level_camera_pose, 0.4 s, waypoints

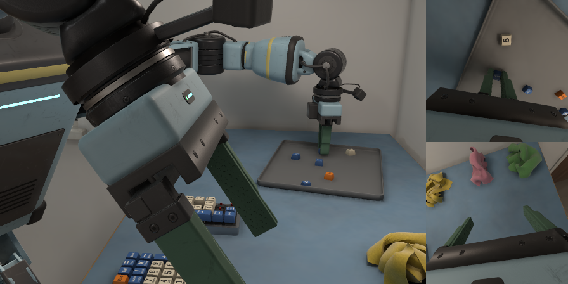R 26 153 261, 56 83 -9, -15 -1 -99, 110. L 277 342 1108, 0 100 0, -2 0 -100, 17. Base. Camera 363, 0 28 96, 100 -1 0
R506538315556583491485499401110 L569586527500600500498500400017 B500500500

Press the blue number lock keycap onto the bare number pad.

L567576522500600500498500400012 B499500500
